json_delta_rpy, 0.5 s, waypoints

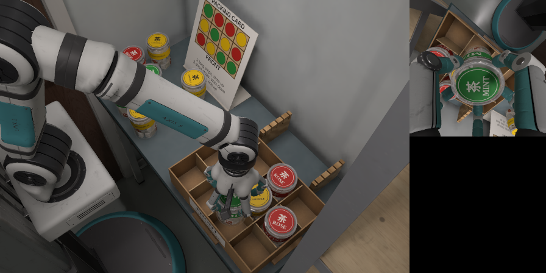R 380 -292 292, 0 0 -100, 26 96 0, 83, tips 0 -49 146, 47 -15 146, 29 40 147, -29 40 146, -47 -15 146. Base. Camera 121 -552 1155, 30 43 -85, 80 -60 -2

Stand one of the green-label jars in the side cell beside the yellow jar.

{"arm": {"position": {"x": 0.4, "y": -0.8, "z": -81.2}, "grip": 0.43, "thumb": {"thumb_x": 0.0, "thumb_y": 11.2, "thumb_z": -2.4}, "index": {"index_x": -15.0, "index_y": 5.0, "index_z": -3.0}, "middle": {"middle_x": -9.9, "middle_y": -13.1, "middle_z": -3.1}, "ring": {"ring_x": 9.3, "ring_y": -13.0, "ring_z": -3.4}, "little": {"little_x": 15.1, "little_y": 4.8, "little_z": -3.5}}, "base": {"forward": -0.1, "left": 0.1, "turn_left": 0.0}}
